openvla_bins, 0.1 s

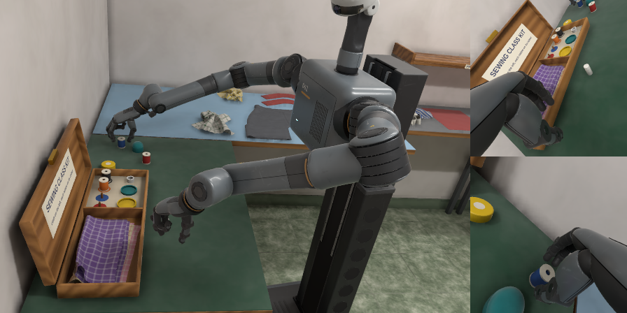R -453 -73 1645, -22 86 46, -95 -7 -31, 43, tips 17 17 123, 26 76 125, 6 77 124, -13 41 67. L -156 192 1038, -12 87 48, 83 35 -43, 40, tips 17 -19 124, 26 -75 125, 6 -75 125, -13 -40 67. Camera 1625, 12 -87 -48

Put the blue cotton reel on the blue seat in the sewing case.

128 129 129 128 128 128 116 128 128 128 128 128 128 128 128 128 128 128 128 128 128 128 128 128 128 106 128 128 128 128 128 128 128 128 128 128 128 128
